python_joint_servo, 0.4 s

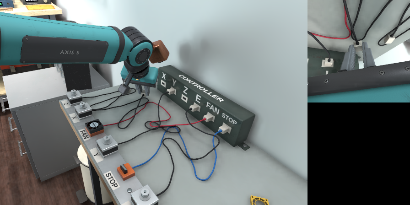R joints 9 -3 107 17 51 -36, 716 -55 48, 46 16 -87, -33 94 0, 17. Camera 172 -453 439, 70 46 -55, 57 -82 5
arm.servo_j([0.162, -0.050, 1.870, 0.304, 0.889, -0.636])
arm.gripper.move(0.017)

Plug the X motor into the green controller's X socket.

arm.servo_j([0.101, -0.040, 1.837, 0.080, 0.830, -0.168])
arm.gripper.move(0.000)
